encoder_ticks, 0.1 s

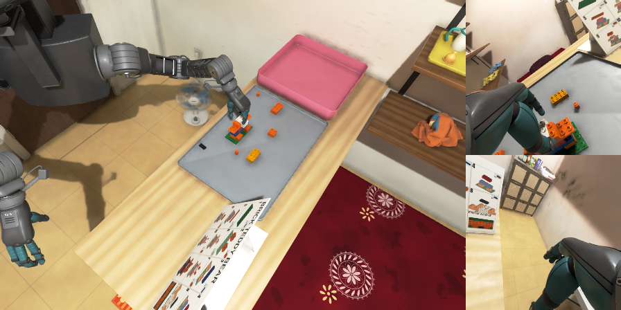R joints 96 15 -82 80 -119 84 -116, 636 10 1011, 0 0 -100, 100 0 0, 96, tips 15 -12 123, 21 106 124, 4 106 125, -13 107 122. L joints -41 32 78 128 54 -90 13, 218 647 905, 1 1 -100, -76 -65 -1, 29, tips 15 -17 125, 15 -78 126, 6 -43 74, -10 -40 66. Torso joints 229. Base. Camera 950 424 1781, -53 16 -83, 21 98 5
3143,2224,1111,2956,694,3002,727,96,15,-12,123,21,106,124,4,106,125,-13,107,122,1577,2409,2935,3506,2664,1027,2201,29,15,-17,125,15,-78,126,6,-43,74,-10,-40,66,229,0,0,2048

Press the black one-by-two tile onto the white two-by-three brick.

3143,2224,1111,2955,694,3002,727,96,15,-12,123,21,106,124,4,106,125,-13,107,122,1577,2409,2935,3506,2664,1027,2201,62,15,8,124,15,-103,124,6,-43,74,-10,-40,65,229,0,0,2048
